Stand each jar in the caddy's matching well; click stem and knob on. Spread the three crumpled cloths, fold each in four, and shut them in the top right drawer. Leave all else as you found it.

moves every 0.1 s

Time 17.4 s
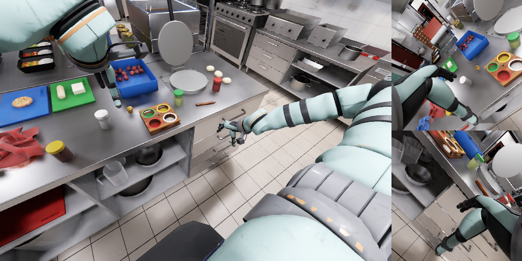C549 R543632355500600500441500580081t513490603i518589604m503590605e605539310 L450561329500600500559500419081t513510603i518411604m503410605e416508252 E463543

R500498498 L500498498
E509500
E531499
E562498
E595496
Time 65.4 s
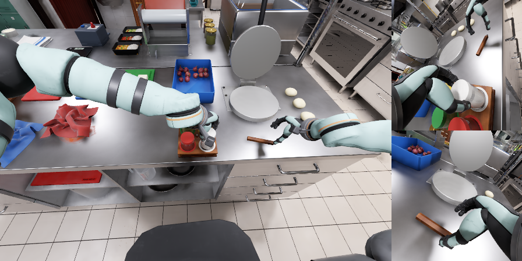C553 R574612331467594508522500598063t513501605i518577606m503576606e629537257 L511602324500600500438500421040t513488604i518434606m503436605e427530299 E494546

L499503499
L499503499
L499504498
L499504498
L499498499
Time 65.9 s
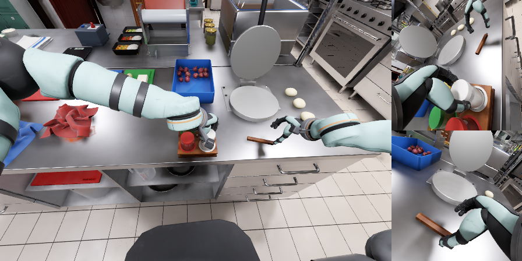C553 R574612331467594508522500598063t513501605i518577606m503576606e629537257 L511604324500600500438500421040t513487604i518434606m503436605e427532300 E494546

L499497498
hold
hold
hold
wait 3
L500497499
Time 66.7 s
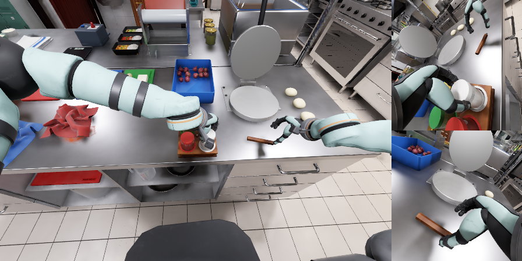C553 R574612331467594508522500598063t513501605i518577606m503576606e629537257 L511604324500600500438500421040t513487604i518434606m503436605e427531299 E494546

L500497500
L500498500
L500500500
L500501499
L499501499
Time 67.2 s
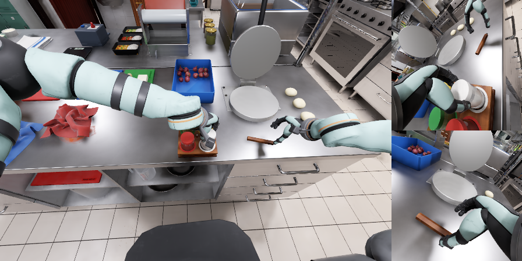C553 R574612331467594508522500598063t513501605i518577606m503576606e629537257 L511604324500600500438500421040t513487604i518434606m503436605e427532300 E494546

L499502499
L499503499
L499503499
L499503499
L499504499
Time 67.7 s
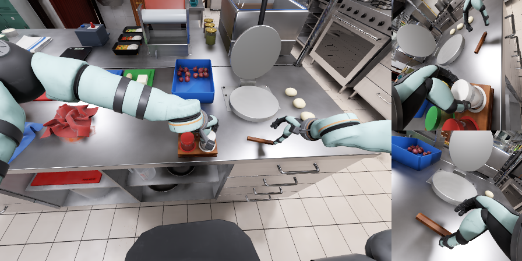C553 R574612331467594508522500598063t513501605i518577606m503576606e629537257 L511607324500600500438500421040t513487604i518434606m503436605e428533300 E494546

L499504498
L499503498
L499502499
L499502499
L499502499
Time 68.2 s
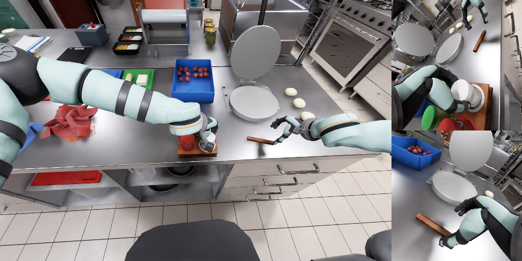C552 R574611331467594508522500598063t513501605i518577606m503576606e629537257 L511609324500600500438500421040t513488604i518434606m503436605e428535301 E494546

L499498499
hold
hold
hold
hold
Lt502472493i498520495m501510497
